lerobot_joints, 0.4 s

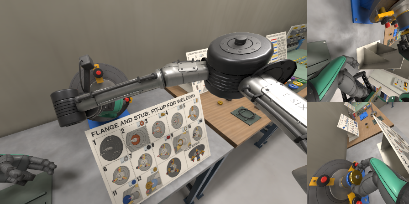R joints 103 2 -104 95 49 -98 -151, 522 84 253, 84 33 -42, 15 -90 -40, 44, tips 15 19 124, 24 78 125, 6 78 125, -10 40 65, -21 39 58. L joints -6 74 -6 97 136 -83 41, 324 276 163, -48 -88 6, -46 31 83, 75, tips 15 -2 124, 23 -92 126, 6 -91 125, -10 -40 66, -22 -39 60. Torso joints 339. Base. Head -10 36. Camera 104 -14 542, 77 -14 -62, -17 -99 1
{"right_j1.pos": 102.8, "right_j2.pos": 1.6, "right_j3.pos": -104.0, "right_j4.pos": 95.3, "right_j5.pos": 49.4, "right_j6.pos": -98.3, "right_j7.pos": -151.2, "right_grip.pos": 46, "right_thumb_x.pos": 14.8, "right_thumb_y.pos": 19.3, "right_thumb_z.pos": 124.4, "right_index_x.pos": 23.9, "right_index_y.pos": 78.0, "right_index_z.pos": 125.5, "right_middle_x.pos": 6.3, "right_middle_y.pos": 78.4, "right_middle_z.pos": 125.1, "right_ring_x.pos": -9.5, "right_ring_y.pos": 40.2, "right_ring_z.pos": 64.7, "right_little_x.pos": -21.1, "right_little_y.pos": 39.3, "right_little_z.pos": 58.2, "left_j1.pos": -6.4, "left_j2.pos": 74.1, "left_j3.pos": -5.8, "left_j4.pos": 96.6, "left_j5.pos": 136.4, "left_j6.pos": -83.3, "left_j7.pos": 41.4, "left_grip.pos": 78, "left_thumb_x.pos": 15.1, "left_thumb_y.pos": -1.9, "left_thumb_z.pos": 124.4, "left_index_x.pos": 23.4, "left_index_y.pos": -91.6, "left_index_z.pos": 125.8, "left_middle_x.pos": 6.4, "left_middle_y.pos": -91.5, "left_middle_z.pos": 125.2, "left_ring_x.pos": -10.0, "left_ring_y.pos": -39.9, "left_ring_z.pos": 65.9, "left_little_x.pos": -21.7, "left_little_y.pos": -38.7, "left_little_z.pos": 59.8, "t1.pos": 338.8, "forward.pos": 0.0, "left.pos": 0.0, "turn_left.pos": 0.0, "pan.pos": -9.6, "tilt.pos": 36.0}

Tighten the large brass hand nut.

{"right_j1.pos": 91.4, "right_j2.pos": 11.2, "right_j3.pos": -84.4, "right_j4.pos": 94.4, "right_j5.pos": 60.3, "right_j6.pos": -89.8, "right_j7.pos": -128.9, "right_grip.pos": 28, "right_thumb_x.pos": 16.7, "right_thumb_y.pos": 44.2, "right_thumb_z.pos": 118.2, "right_index_x.pos": 22.2, "right_index_y.pos": 62.5, "right_index_z.pos": 122.3, "right_middle_x.pos": 5.4, "right_middle_y.pos": 63.1, "right_middle_z.pos": 121.0, "right_ring_x.pos": -9.5, "right_ring_y.pos": 40.2, "right_ring_z.pos": 60.5, "right_little_x.pos": -20.1, "right_little_y.pos": 39.3, "right_little_z.pos": 55.2, "left_j1.pos": -6.5, "left_j2.pos": 74.2, "left_j3.pos": -5.8, "left_j4.pos": 96.6, "left_j5.pos": 136.4, "left_j6.pos": -83.3, "left_j7.pos": 41.4, "left_grip.pos": 78, "left_thumb_x.pos": 15.2, "left_thumb_y.pos": -2.5, "left_thumb_z.pos": 124.3, "left_index_x.pos": 23.4, "left_index_y.pos": -91.5, "left_index_z.pos": 125.8, "left_middle_x.pos": 6.4, "left_middle_y.pos": -91.6, "left_middle_z.pos": 125.2, "left_ring_x.pos": -10.0, "left_ring_y.pos": -40.0, "left_ring_z.pos": 66.1, "left_little_x.pos": -21.3, "left_little_y.pos": -39.2, "left_little_z.pos": 59.5, "t1.pos": 338.8, "forward.pos": 0.1, "left.pos": 0.0, "turn_left.pos": 0.0, "pan.pos": -9.6, "tilt.pos": 36.0}
